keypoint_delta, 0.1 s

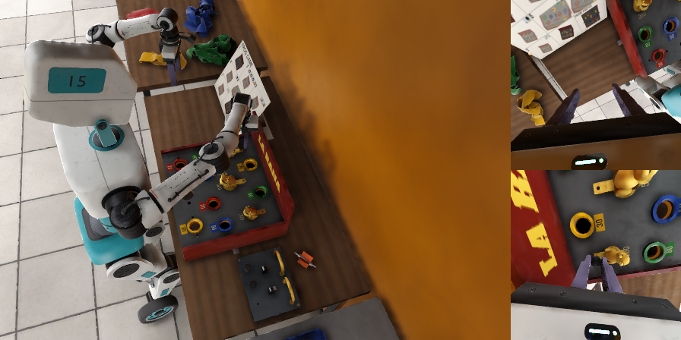R 14 1256 970, 1 100 1, -100 1 2, 25. L -261 1072 1174, 0 100 0, -6 0 -100, 80. Base. Camera 1400, 5 83 56, 100 -6 0

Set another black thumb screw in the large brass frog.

R500499500515500500485500500 L500500500 B500500500
